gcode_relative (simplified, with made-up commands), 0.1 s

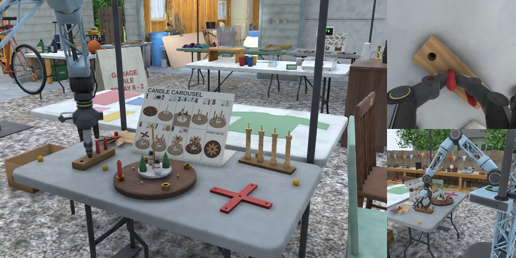R 614 314 64, 3 6 -100, 49 87 7, 9, tips 0 -18 175, 30 115 166, 0 14 177, -30 116 164. Base. Camera -28 -978 578, 65 69 -30, 72 -69 -1

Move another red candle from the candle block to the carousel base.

G91 G1 X0.0 Y0.0 Z0.0 A0.0 B0.0 C0.0 S0.0
M100 (index) 0.0 -0.9 0.4
M100 (ring) 0.0 -2.7 1.6
